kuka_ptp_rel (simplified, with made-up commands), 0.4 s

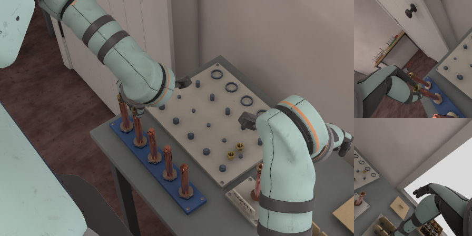R joints 31 13 -18 121 62 -142 86, 448 -130 269, 0 0 -100, 100 0 0, 81, tips 13 -10 103, 18 89 104, 3 90 105. L joints 61 51 -89 115 107 -134 -139, 345 257 121, 0 0 -100, -1 -100 0, 5, tips 13 -26 105, 14 -51 106, 5 -37 53. Torso joints 377. Base. Camera 2 -404 998, 35 52 -78, 80 -60 -4

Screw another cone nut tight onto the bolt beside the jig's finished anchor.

R: PTP_REL {A1 -0.01, A2 -0.07, A3 -0.02, A4 0.07, A5 0.01, A6 -0.15, A7 0.08}
L: PTP_REL {A1 0.85, A2 -0.35, A3 -0.34, A4 -1.27, A5 2.53, A6 0.71, A7 2.36}
L: GRIP(2.9)
L: SET_thumb({thumb_x -1.2, thumb_y 13.2, thumb_z 3.9})
L: SET_index({index_x -1.7, index_y -13.1, index_z 4.0})
